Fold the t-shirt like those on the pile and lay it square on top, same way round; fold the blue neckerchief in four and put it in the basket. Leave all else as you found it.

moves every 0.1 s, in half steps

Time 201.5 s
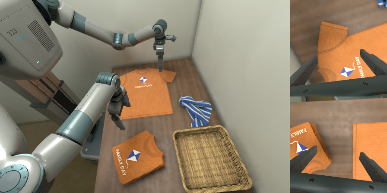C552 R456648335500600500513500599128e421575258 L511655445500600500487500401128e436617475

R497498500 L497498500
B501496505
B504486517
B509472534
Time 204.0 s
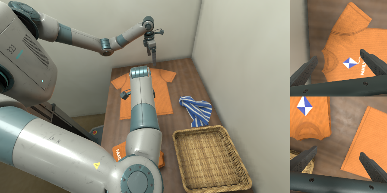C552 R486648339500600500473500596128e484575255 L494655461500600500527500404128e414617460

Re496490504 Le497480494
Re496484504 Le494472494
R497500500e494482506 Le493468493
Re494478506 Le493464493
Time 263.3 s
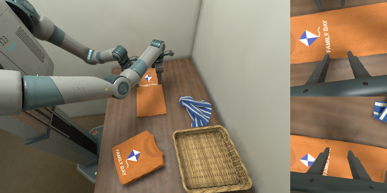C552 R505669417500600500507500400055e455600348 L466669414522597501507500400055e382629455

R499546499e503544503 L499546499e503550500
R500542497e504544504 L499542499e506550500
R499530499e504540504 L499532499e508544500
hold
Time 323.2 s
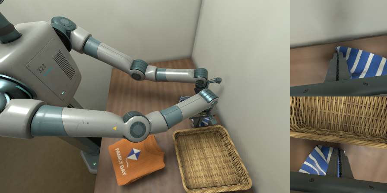C552 R554687337500600500400500493003e476610304 L579686376532595502507500400002e474622398

R496448498e503446509 L497444500e506442500
R496432498499500499495e504440504 L496432501e506438500
R496430498e504438507 L496432501e507436499
R494438500e504438510 L496440501e507436499
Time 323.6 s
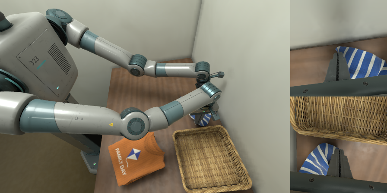C552 R554677337500600500400500493002e476601303 L579676376532595502507500400002e474614398

R496444501e504438513 L497446500e507436499
R496446501e504440513 L497446500e506438497
R497448500e504440513 L497448500e506438497
R494448500e503442511 L496446501e506438497
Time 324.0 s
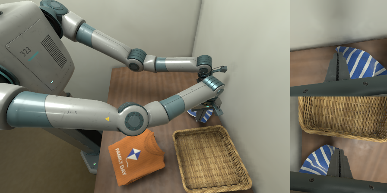C552 R554668337500600500400500493002e476592304 L579667376532595502507500400002e474605398

R496446498e503440511 L496446501e507436499
R494444500e503440511 L497446500e507436499
R496446498e504440513 L497448500e507436499
R494448500e502442514 L497448500e507438499
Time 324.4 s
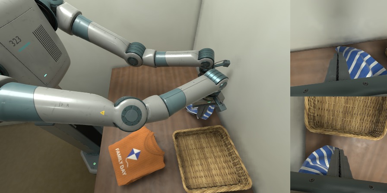C552 R554659337500600500400500493002e476583303 L579658376532595502507500400002e474596398

R496448498e502440514 L496448501e506438497
R496444501e504438513 L496444501e506436497
R496444501e504438513 L494444500e506436497
R494448500e502438514 L496446498e507436499
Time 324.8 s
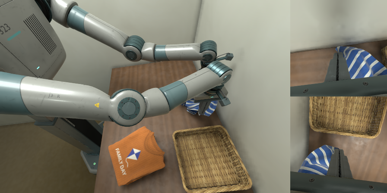C552 R554650337500600500400500493002e476574303 L579649376532595502507500400002e474587398

R496458498e501440518 L497456500e507434499
R496470498e501452518 L496470501e507448499
hold
hold
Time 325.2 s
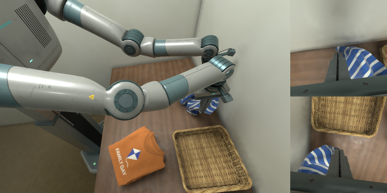C552 R554645337500600500400500493002e476567304 L579644376532595502507500400002e474580398

hold
hold
L497496500
hold
R494494500 L496494501
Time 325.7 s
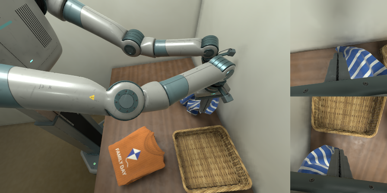C552 R554645337500600500400500493002e476567304 L579645376532595502507500400002e474580398

R494492503499496499500 L494490506500500497500
R494486506496490496500 L491486511
R494482508494486494500 L485484517499500496500
R494478511493482493500 L483478519500500494500
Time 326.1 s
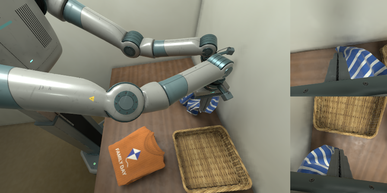C552 R554644338502600498401502489002e475568303 L578643378534594502507500400002e473583399

R494474514493480490500 L481476524500500494500
R494472514492476488500 L479472528502500493500
R495470515492474488500 L479470531502500493500
R495468515489472488500 L477468531500500492500
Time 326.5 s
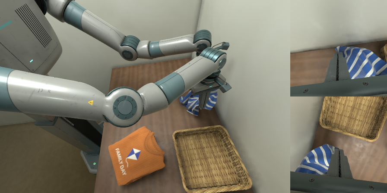C552 R554640340509599494403507475002e475570300 L575639382538593502507500400002e468589403

R495466521489470488500 L475466532502500490500
R495462521488468487500 L474464536502500490500
R495460521486466485500 L474462539500500489500
R495460521486464485500 L474462539500500489500
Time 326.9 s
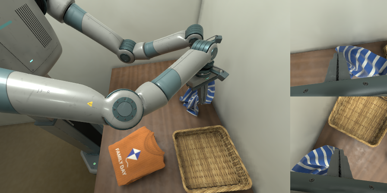C552 R554634344518598489410512457002e474570298 L571633388543590503506500400002e463596407

R495460521486462483500 L472460540500500489500
R497458523486462483500 L472458540502500490500
R497456523486462483500 L471458542502500490500
R497454523486462483500 L472458543502500487500
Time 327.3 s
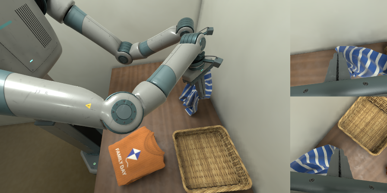C552 R554627348531594486424516437002e475569295 L567626395549587503506500400002e458602413

R498454524486460483500e510478482 L469458543502500487500
R497456525485460484500e513468479 L471456542500500489500
R497456523485460484500e513466479 L469458543500498489500
R497458523485462484500e509472480 L471458542500500489500
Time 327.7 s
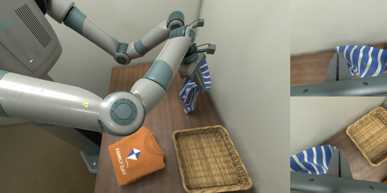C552 R554620352544589487443516420002e476565290 L562619403555583503507500400002e453606418

R495458524486462483500 L471460542502500487500
R497458523486462483500 L472458540502500487500
R495458521486462483500 L474460539500500489500
R495460521486464485500 L474460539502500490500
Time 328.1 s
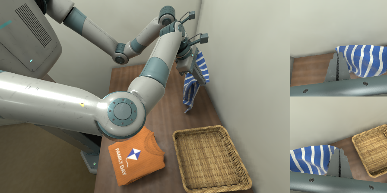C552 R553613356555583490464513408002e477561287 L557613410561579504506500400002e449609423

R497462520486466485500 L474462536502500490500
R498464518489468486500 L475464532502500490500
R497466517490470487500 L478466532500500492500
R497466517490472487500 L479468531500500492500
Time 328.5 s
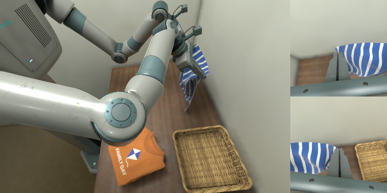C552 R553607360563577496484508402002e478558283 L554607416566575504506500400002e446611428

R497468517490474490500 L479472528500500492500
R497474514490476490500 L481476524
R497478511492480491500 L484476521502498493500
R497480508495482491500 L487478518
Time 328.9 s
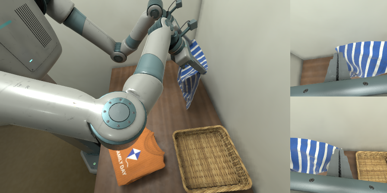C552 R553602362568573501499503400002e479555281 L551602421569572504506500400002e444612431

R498482507496486493500 L488482514500500494500
R498486504497490494500 L490486510
R497490503497494497500 L491492505500500497500
hold
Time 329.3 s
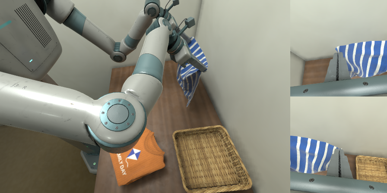C552 R553600364570571505506501400002e479554280 L549600423571571504507500400002e443612433

L497498500
hold
hold
hold
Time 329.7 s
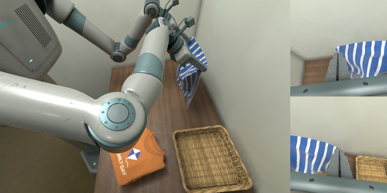C552 R553600364570571505506500400002e479554280 L549600423571571505507500400002e442612433

hold
hold
hold
hold
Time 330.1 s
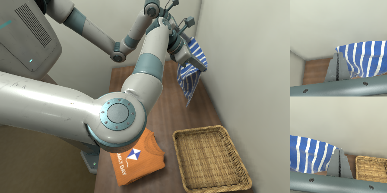C552 R553600364570571504506500400002e479554280 L549600423571571505507500400002e442612433

hold
hold
hold
hold
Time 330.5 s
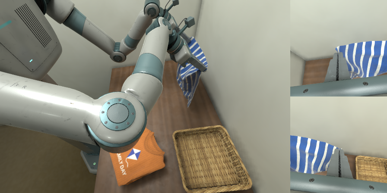C552 R553600364570571505506500400002e479554280 L549600423571571505507500400002e442612433

hold
hold
hold
hold
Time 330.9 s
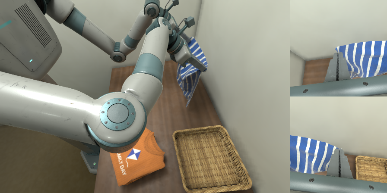C552 R553600364570571505506500400002e479554280 L549600423571571505507500400002e442612433

R499496499 L499494501
R500492497 L499492501
R502488496 L503488503
R503486494 L503486503
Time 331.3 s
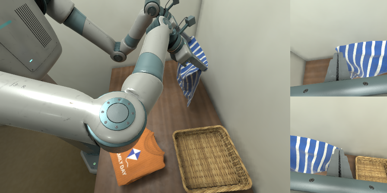C552 R553599363570571505506500400002e479554280 L550599423571571505507500400002e443612433

R504484493 L504482504
R506482494 L504482504
R506482494 L506482506
R504484493 L504484504
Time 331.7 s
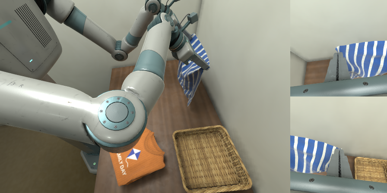C552 R555596363570571505506500400002e479552279 L551597424571571505507500400002e445610434

R503486494 L503486503
R502488496 L501488501
R500492497
hold
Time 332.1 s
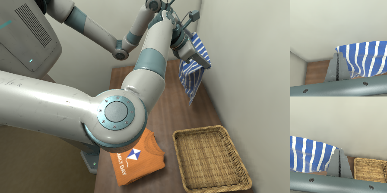C552 R556595362570571505506500400002e480551279 L552595425571571505507500400002e447609434

hold
hold
hold
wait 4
R493502498 L493502498
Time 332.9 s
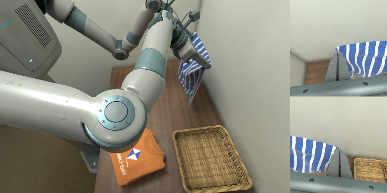C552 R556595362570571504506500400002e480551279 L552595425571571505507500400002e447609434

R489508497 L487508498
R480516497 L482516498
R476522495 L476522498
R472528496 L472528499500500503500
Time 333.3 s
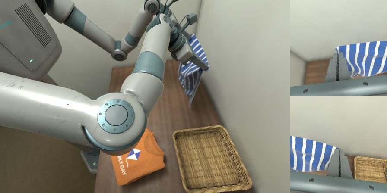C552 R553597362570571505506500400002e479553278 L549598425571571505507500400002e444611434

R469530496500500503500 L468530498
R466534496 L466534496
R465534495500500503500 L466534496500500503500
R463536496500500503500e492518491 L463536496
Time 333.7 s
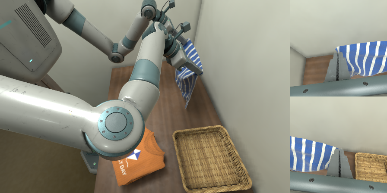C552 R548603361569572505506500400002e477557277 L544604425570572505507500400002e438615434

R460536496 L462534498500500503500
R459538495498500504500 L459540498500500503500
R456542495500500506500 L456542497500500506500
R453544495500500506500 L452544496500500506500
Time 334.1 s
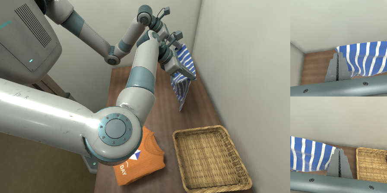C552 R542610361568573504506500400002e476561275 L538611424568573504507500400002e430619435

R449548496500500506500 L449546496500500506500
R446548496500498506500 L448548494500500506500
R445550497498500507500 L445550494500500508500
R444550496500500508500 L445552494500500508500
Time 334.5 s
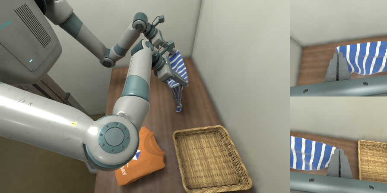C552 R533619360565576505507500400002e473566274 L529619424565575504507500400002e421622435

R444552496500500508500 L445552494500500508500
R444552496500500508500 L444552496500500508500
R444552496500500508500e485526495 L444550496500500508500
R445550494500500508500 L444550496500500508500
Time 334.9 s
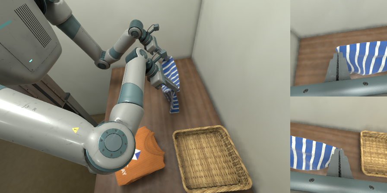C552 R524628360561579504506500400002e470572273 L520629423562579504507500400002e411625435

R445550494500500508500 L445550494500500508500
R445550494498500510500 L445550494500500508500
R446550496498500510500 L448548494500500508500
R446548496500500508500 L448548494500500508500
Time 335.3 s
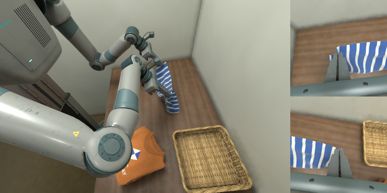C552 R515637359557582504506500400002e467577272 L511637422558582504507500400002e401627435

R446548496500500508500 L448550494498500510500
R446550496500500508500 L445550494498500510500
R446550496498498510500 L445550494498500510500
R445550497498498510500 L446550496498500510500
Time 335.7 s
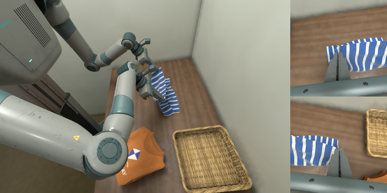C552 R506646358553585504506500400002e463582272 L502646422553585503507500400002e392628435

R446548496498500510500e484522498 L446550496500500511500
R445548497500500511500 L446548496500500511500
R446548496500500511500 L446548496500500511500
R446548496500500511500 L446548496498500510500
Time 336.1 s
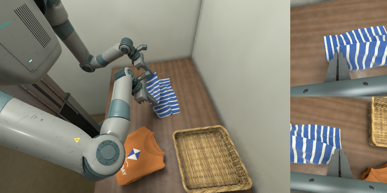C552 R497655358547588503507500400002e460587272 L493655421547588503507500400002e384628435

R446548496500500511500 L446546496498500510500
R449546496498500510500 L446544496498500510500
R449544496498500510500 L449542496501500510500
R448542497500500508500 L448544494501502510500
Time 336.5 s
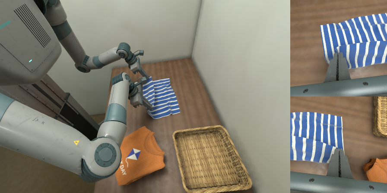C552 R488663357542591503507500400002e456591272 L484663420542591502507499400002e376628434

R446542496501500510500 L446544496501502510500
R444544496500500511500e480520497 L444544496498500510500
R442544494500500511500e480520499 L442544497498500510500
R441546496498500510500e479520501 L444546496498500510500
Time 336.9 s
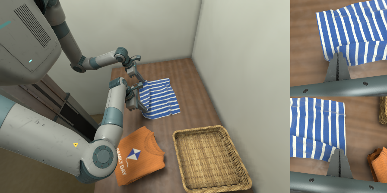C552 R479671357536593503506500400002e452595271 L475671420537593502507500400002e369627434

R441546496498500510500e477522499 L442546494500500511500
R444544496498500510500 L445542494500500511500
R446540496500500511500 L446540496500500511500
R452536496500500508500 L452536496500500508500
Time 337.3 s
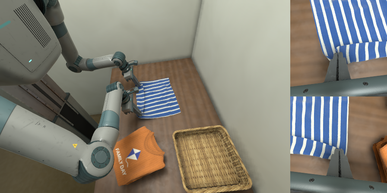C552 R469679356530595502506500400002e448599272 L465679419530595502507500400002e362626434

R458530496500500508500 L456532497500500508500
R466524496 L466524496
R475518497500500506500 L473518498498500504500
R484510498
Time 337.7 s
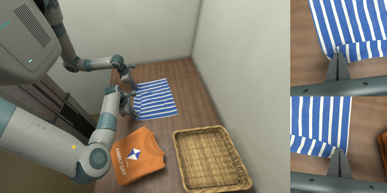C552 R463684356526596502506500400002e444602271 L459684419527596502507500400002e358625434

hold
hold
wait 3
R499500501 L499498501
hold
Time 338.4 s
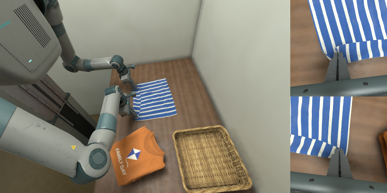C552 R462684356525597502506500400002e444602272 L458685419526597501507499400002e357625434

hold
hold
R494496500500500494500 L494498500502500496500
R492494500502500490500e499502499 L490496498503500492500
R484492501502500484500e511492503 L484494498502500484500
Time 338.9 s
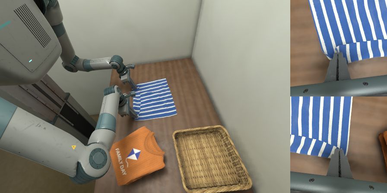C552 R462684356528596502506500400002e444603272 L458685419528596502507500400002e356624434

R480490499502498482500e536472512 L482492498502500482500
R476490501502498479500e580438540 L479490498501500477500
R474490502502500479500e614408579 L476490498501500477500
R476492498501500477500e627388622 L476490498502500476500
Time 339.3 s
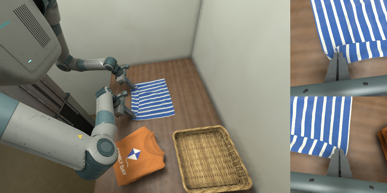C552 R458683357540592504507501400002e454595277 L454683419539592502507500400002e345620434

R476492495499500479500e611388651 L476488498501500475500
R478492491498502480500e577410653 L476490498502500476500
R480490491498502480500e542440637 L476490498502500476500
R486490494499502484500e516470595 L479492498502500482500
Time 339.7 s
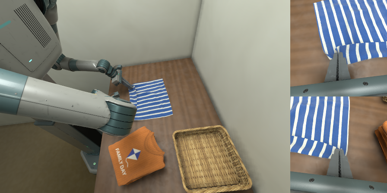C552 R454682356551586504507501400002e469579301 L451682418551586503507500400002e333615433

R490492498499502490500 L483492497502500484500
hold
R499498499499500499500 L494496497500500494500
R499498499
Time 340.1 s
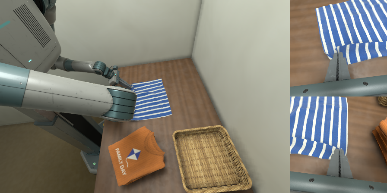C552 R453681356555584503506500400002e470578308 L449681418557582504507500400002e328612431

hold
hold
hold
R497498497500500500510 L497498503500500500510
